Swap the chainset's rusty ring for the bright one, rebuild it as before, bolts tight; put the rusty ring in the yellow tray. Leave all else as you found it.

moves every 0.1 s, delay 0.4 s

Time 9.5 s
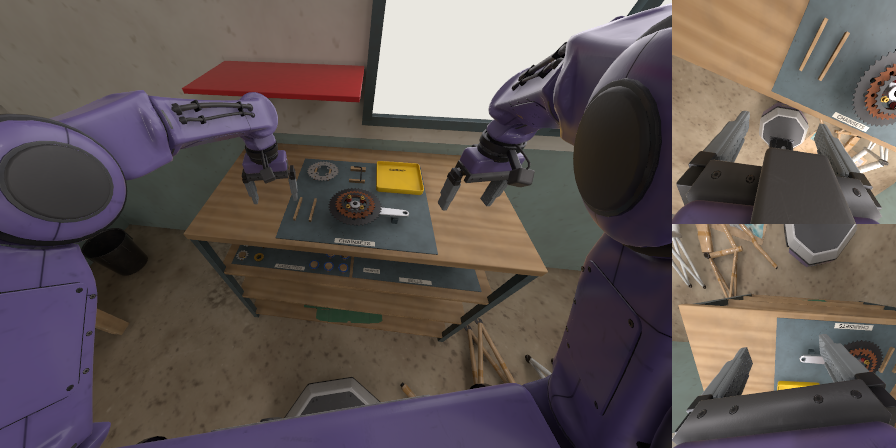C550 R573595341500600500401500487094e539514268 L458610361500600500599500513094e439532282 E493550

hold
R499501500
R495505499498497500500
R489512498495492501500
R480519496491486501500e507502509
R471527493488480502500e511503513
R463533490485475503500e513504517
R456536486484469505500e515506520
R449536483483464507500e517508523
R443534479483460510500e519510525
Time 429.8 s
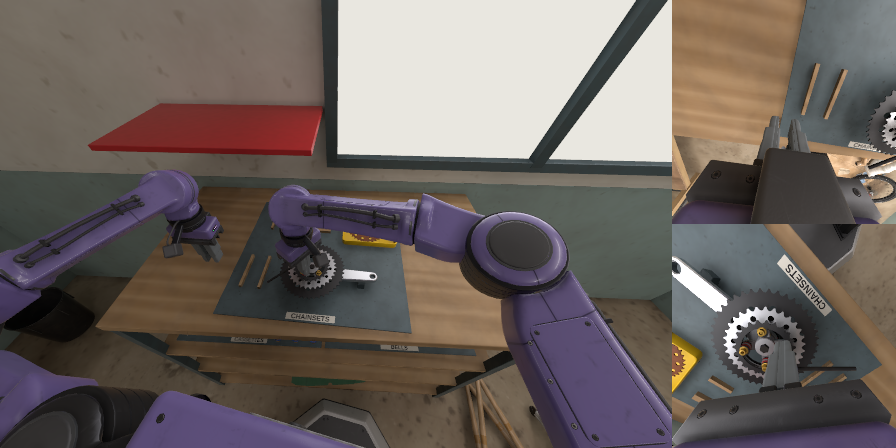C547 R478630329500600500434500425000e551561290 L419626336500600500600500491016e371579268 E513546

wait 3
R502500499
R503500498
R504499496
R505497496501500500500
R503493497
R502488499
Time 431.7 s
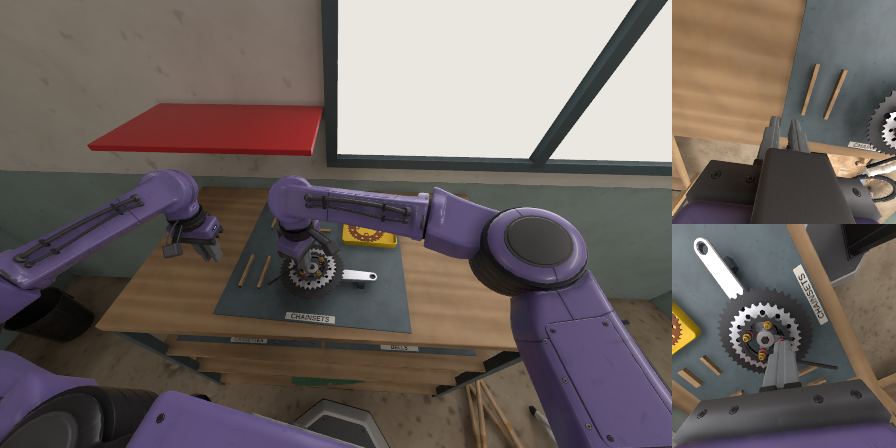C547 R479623328500600500467500405000e554561290 L419626336500600500600500491016e371579268 E513546

R493501503501457500500e492515502
R494501503501459500500e494513501
R495501501501472500500e495511501
R498501500500486500500e498504500
hold
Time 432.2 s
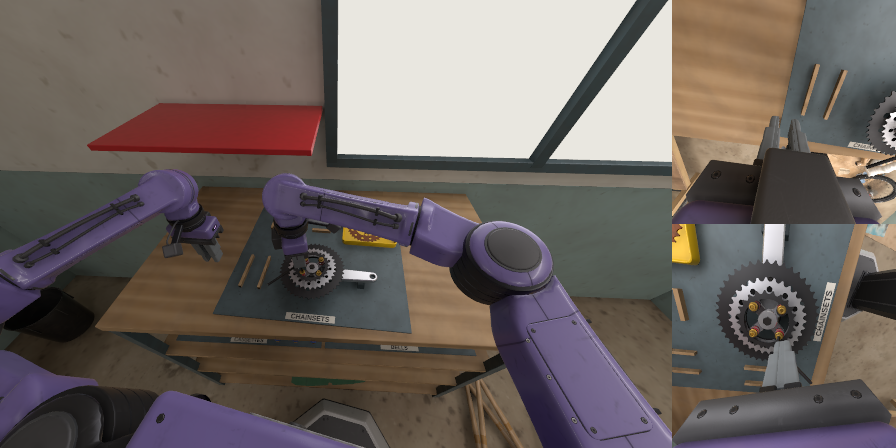C547 R476623329500600500533500406012e551569291 L419626336500600500600500491016e371579268 E513546

hold
hold
hold
hold
R500502500502498498500
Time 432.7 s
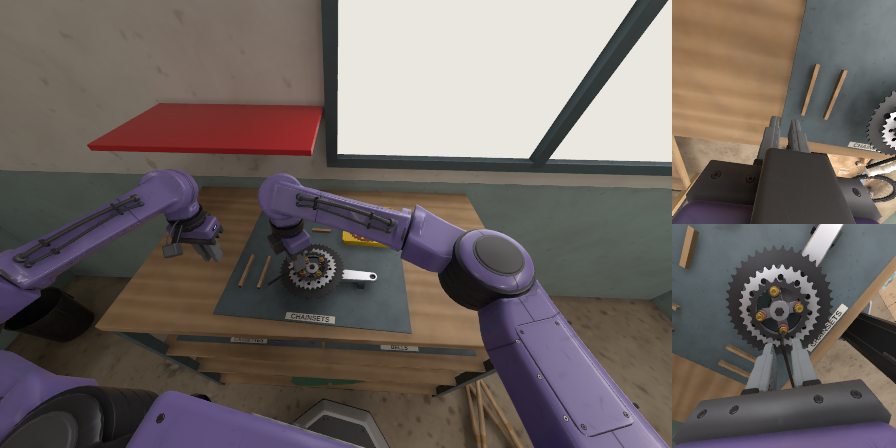C547 R474624330500600500561500421024e550571291 L419626336500600500600500491016e371579268 E513546

R500504500503496497500
R499508499
R500511499501498498500
R500513499
R500512500
R500509500e499508501
R500505500
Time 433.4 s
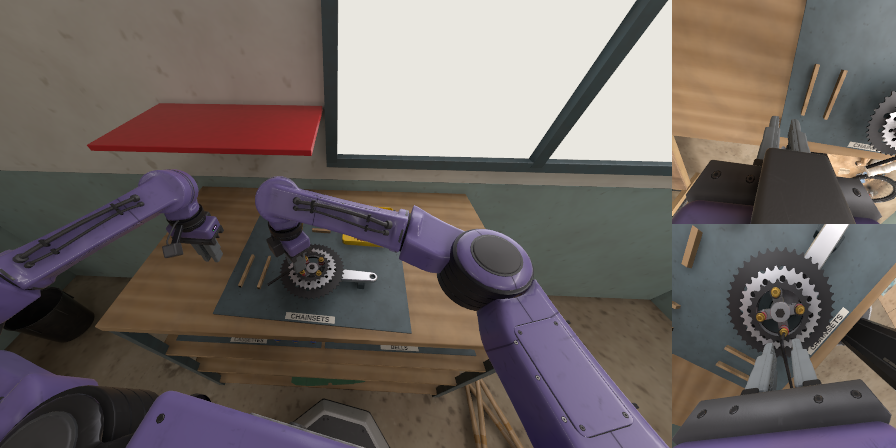C547 R474626329502600503564501423024e549571291 L419626336500600500600500491016e371579268 E513546

hold
R501501500500500500476
hold
hold
hold
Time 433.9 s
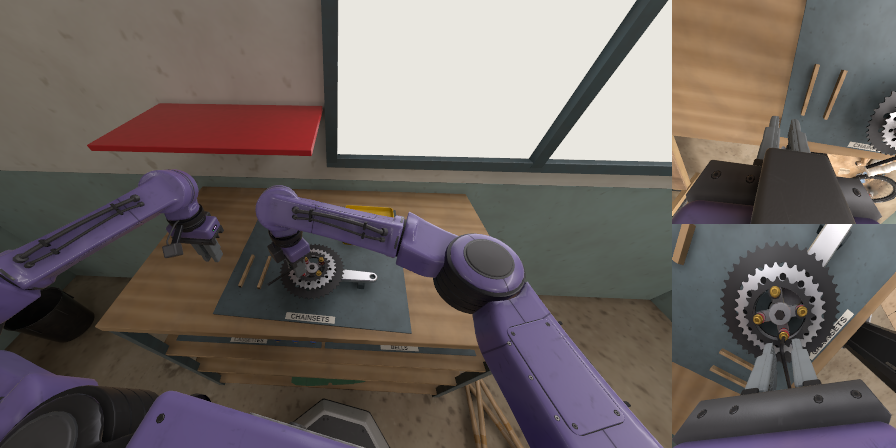C547 R474630329503600503564500423024e548574292 L419626336500600500600500491016e371579268 E513546

hold
hold
R501500500499492502500
R501501500498484503500
R501501500498485503500
hold
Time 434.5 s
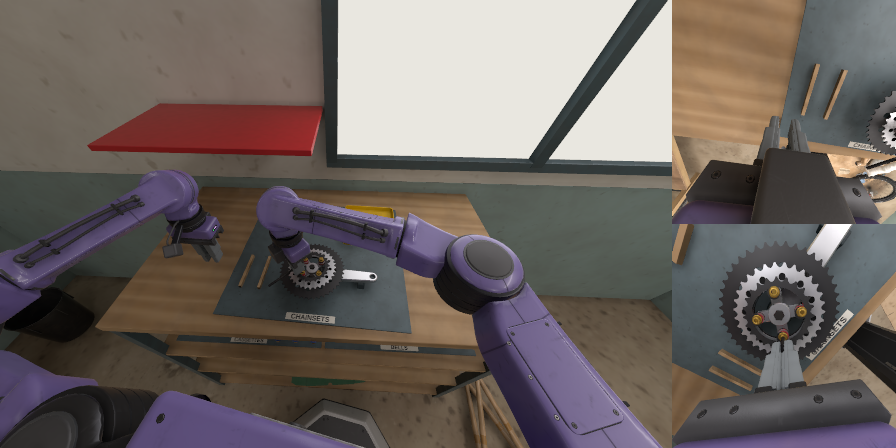C547 R474630329503600502564500423004e548574292 L419626336500600500600500491016e371579268 E513546

R500501501
hold
hold
R501501501501492500500
R501501500501488500500
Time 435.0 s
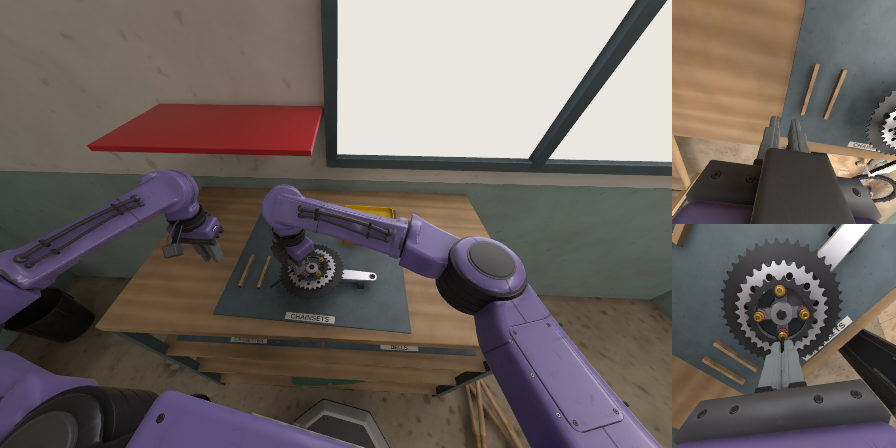C547 R475630329500600500573500432005e550576292 L419626336500600500600500491016e371579268 E513546

R501501500501488500500
hold
hold
hold
R500501501501507500500e500501500
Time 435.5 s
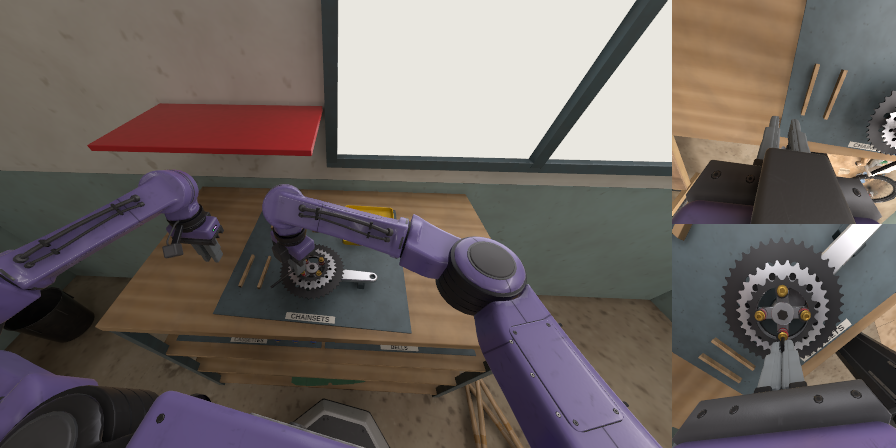C547 R475630329500600499578500437006e550576292 L419626336500600500600500491016e371579268 E513546

R499500502501517500500
R499500502501516500500
R499500501501508500519
hold
hold
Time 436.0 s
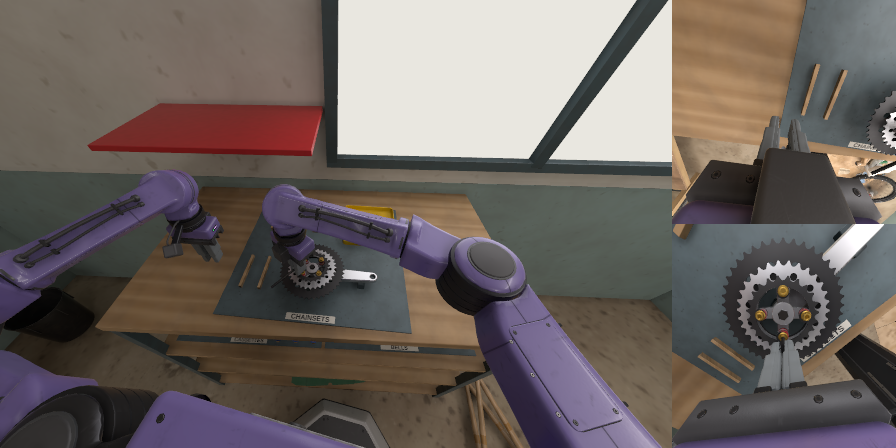C547 R475630329500600500572500431005e550576292 L419626336500600500600500491016e371579268 E513546

hold
R500500499
R495500495
R489500490
R480500482e487501498
R475500477
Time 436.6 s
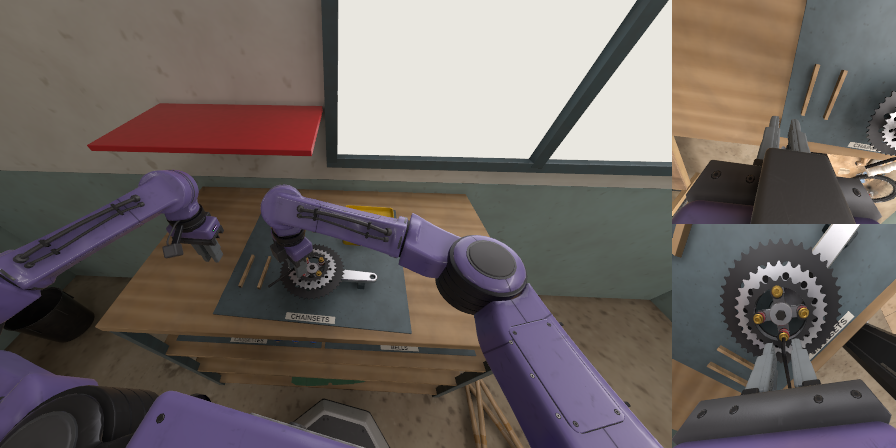C547 R475630329500600501567500426024e550575292 L419626336500600500600500491016e371579268 E513546

R475500476
R479499480
R488500488
R495500495
hold
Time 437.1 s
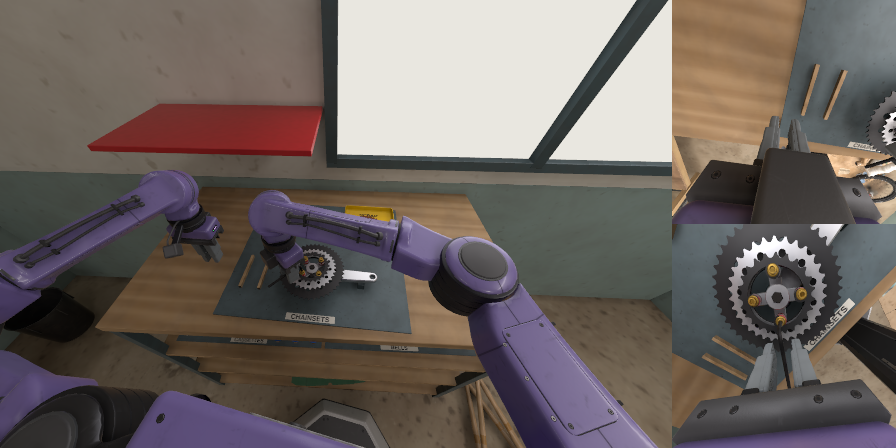C547 R467631323500600501567500426024e544575291 L419626336500600500600500491016e371579268 E513546

hold
hold
R500500500500501500500
R500500500500501500476
hold
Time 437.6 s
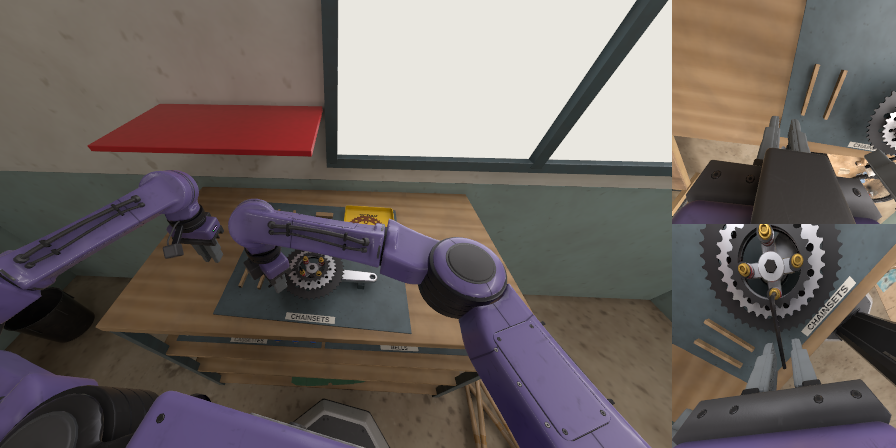C547 R463631319500600501567500426024e542574290 L419626336500600500600500491016e371579268 E513546

hold
R500500500500500500500
hold
hold
hold
R501500499500497500500
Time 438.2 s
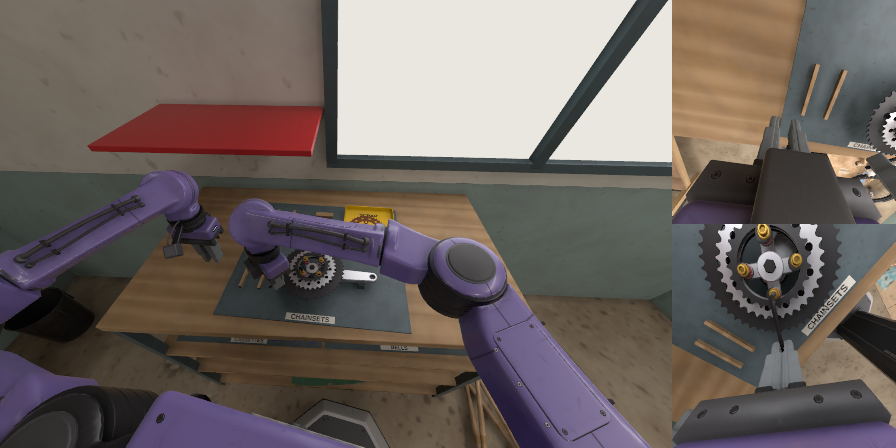C547 R463631319500600500566500425004e542574290 L419626336500600500600500491016e371579268 E513546

R503500497500495500500
R504500496500493500500
R504500496500493500500
R504500496
hold
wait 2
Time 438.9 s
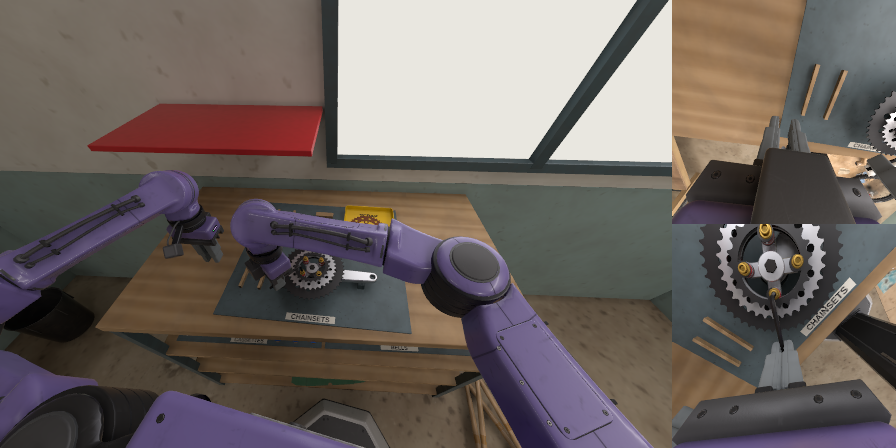C547 R464630318499600500570501428004e544574290 L419626335500600500600500491016e371579267 E513546

R504501497500495499500
R505501495500493499500
R505501495500493499500
hold
hold
hold
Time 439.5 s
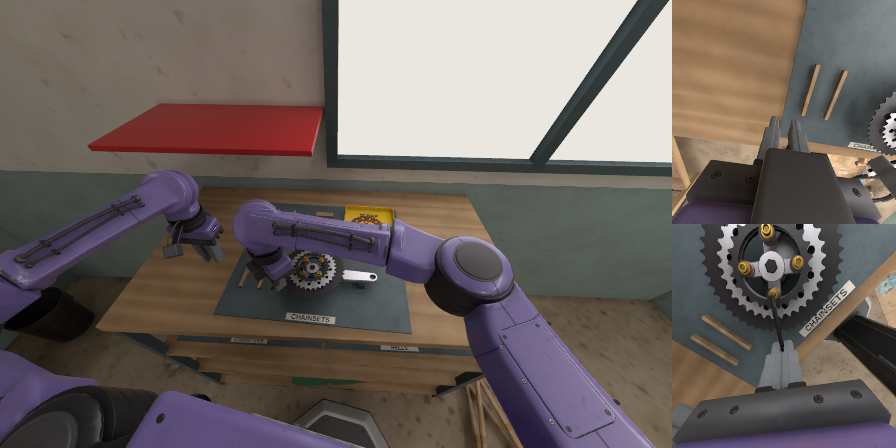C547 R465630318499600501572501431004e546574291 L419626335500600500600500491016e371579267 E513546

R505501496500494499500e502505501
R507501495500491499500e505505501
R507501495500491499500e505504501
Re501503501
R504501497
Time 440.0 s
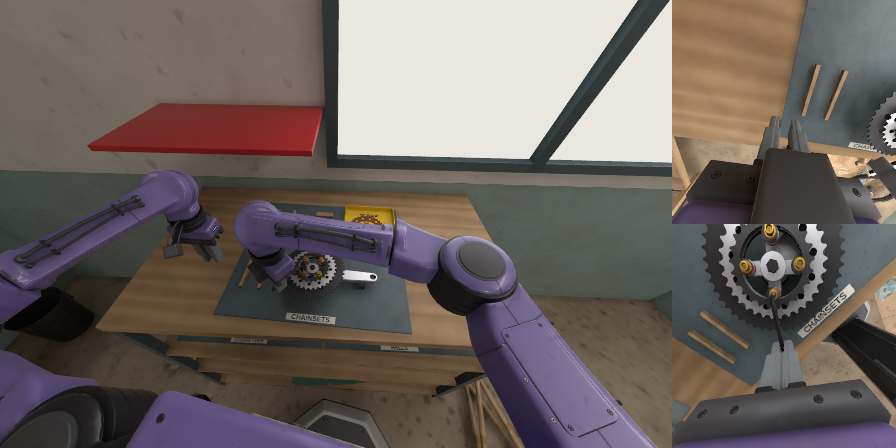C547 R465630317499600501575501433004e546574291 L419626335500600500600500491016e371579267 E513546

hold
hold
R505501496500494498500
R507501495500491498500
R507501495
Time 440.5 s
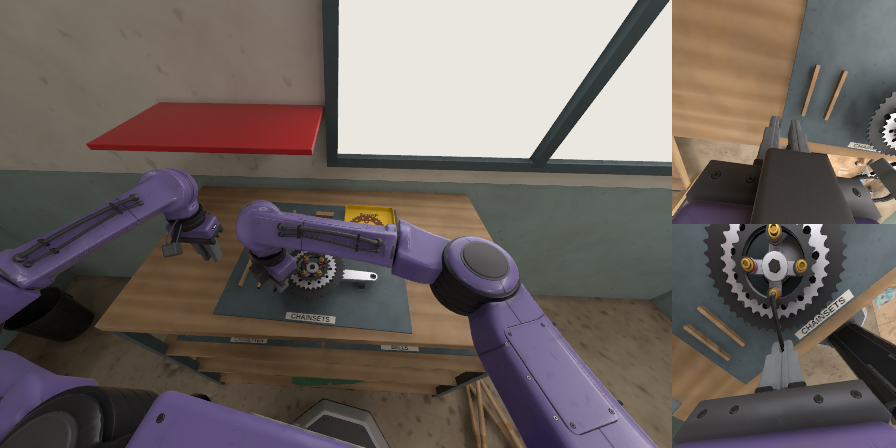C547 R466630317498600501579502439004e548575291 L419626336500600500600500491016e371579267 E513546

R506501496500494499500
hold
hold
hold
R506501496499493499500
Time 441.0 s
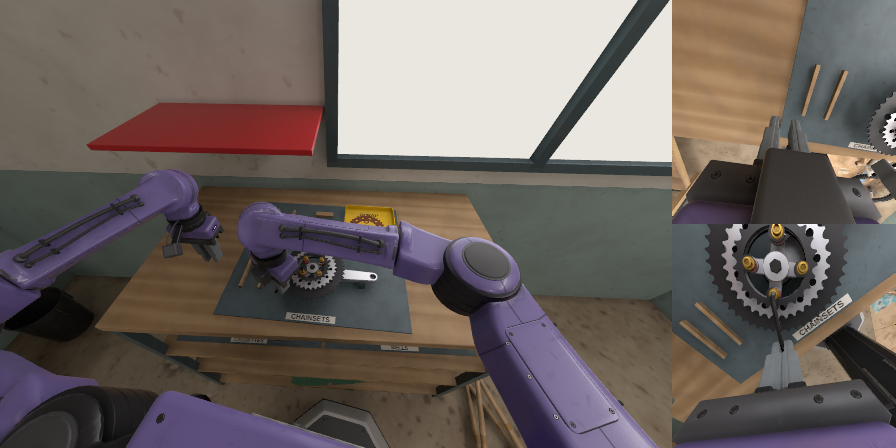C547 R467630316499600501583501444004e549575291 L419626335500600500600500491016e371579267 E513546

R510501495499487499500
R513501494500481499500
R515501494500478499500e513507502
R516501494500477498500e511509502
R517501495500475498500e512511502
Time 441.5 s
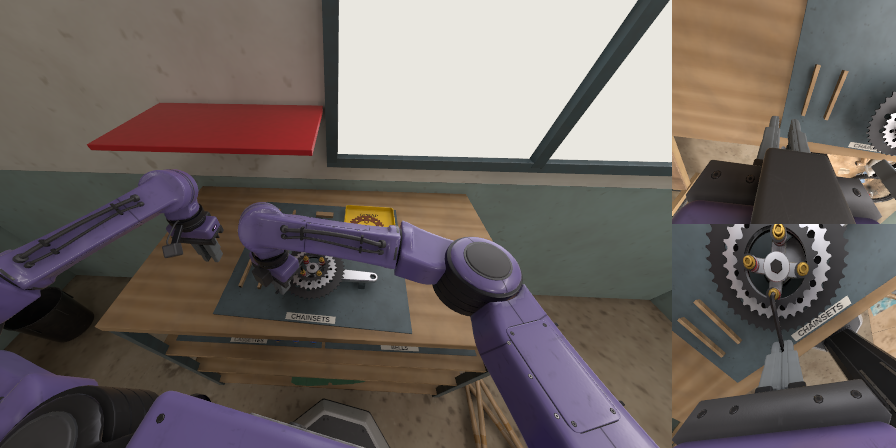C547 R468630315499600500585501447004e550576292 L419626336500600500600500491016e371579267 E513546

R517501496500475498500
R517501497500474499500
R517501499501474499500
R517501500501474499500
R517501501500474499500e512511500
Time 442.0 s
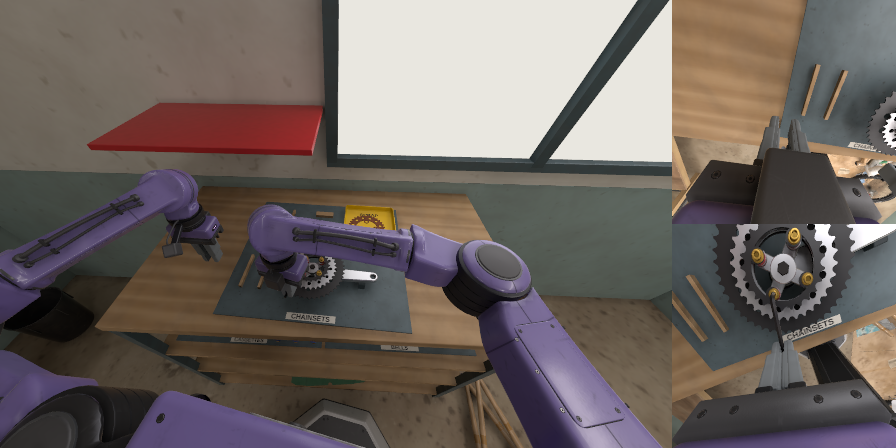C547 R473630313499600500597501477004e556580292 L419626336500600500600500491016e371579268 E513546

R516501502500474499500e513512499
R516501504500475499500e512512499
R515501504500475499500e510511499
R514501505501476499500
R513501506500477499500
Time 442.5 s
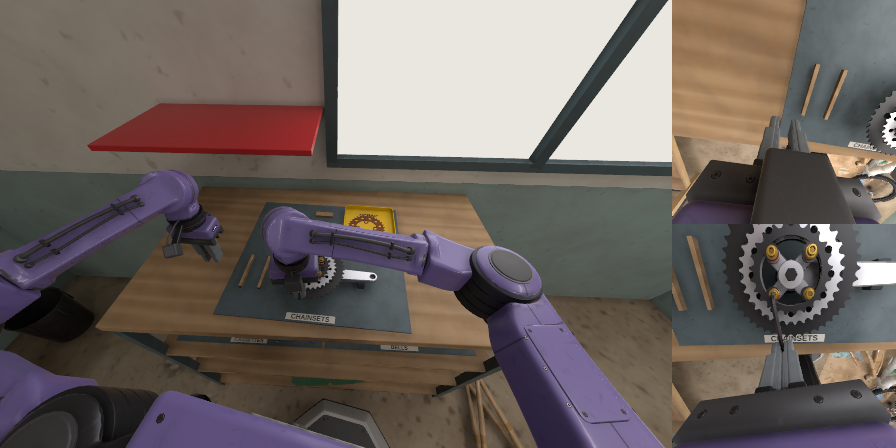C547 R479630313499600500599501514004e561584293 L419626336500600500600500491016e371579268 E513546

R509501505500484499500
hold
R502501501
hold
hold
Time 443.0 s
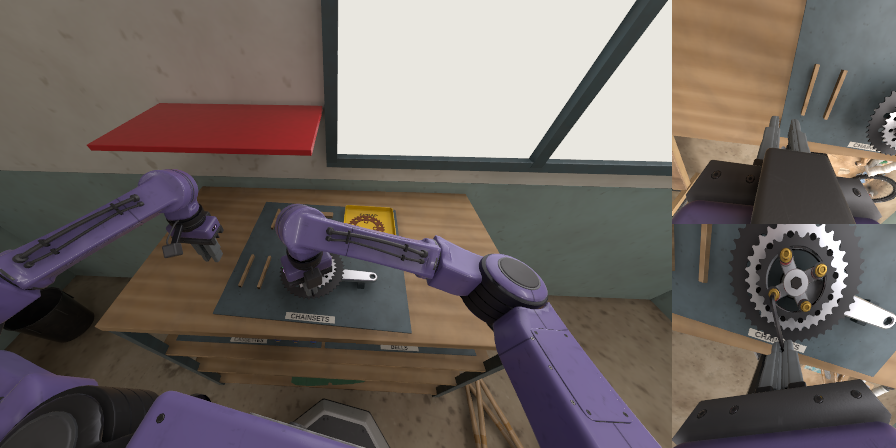C547 R485630315499600500588501548004e565587292 L419626336500600500600500491016e371579268 E513546

R500501500500500500500
R499501499500501500518
hold
hold
hold
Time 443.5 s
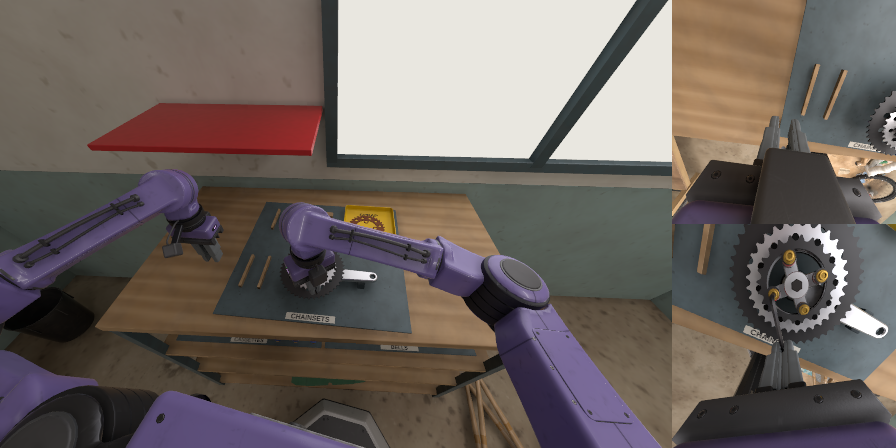C547 R486630316500600500586500551004e566587292 L419626336500600500600500491016e371579268 E513546

R500499501
R496499507
R492500515
R486500524502500501500e480505500
R484500529504500502500
R484499526504500502500
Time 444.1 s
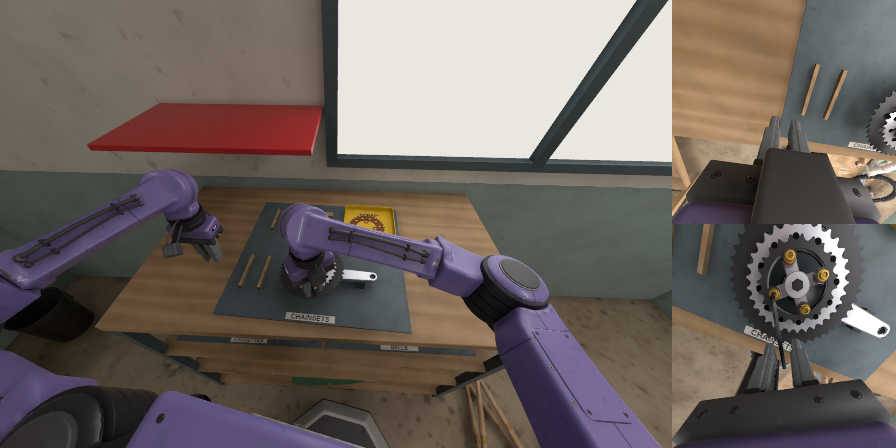C547 R485630316500600500586500550022e565587292 L419626336500600500600500491016e371579268 E513546

R488499521
R493499513
hold
hold
R500500500
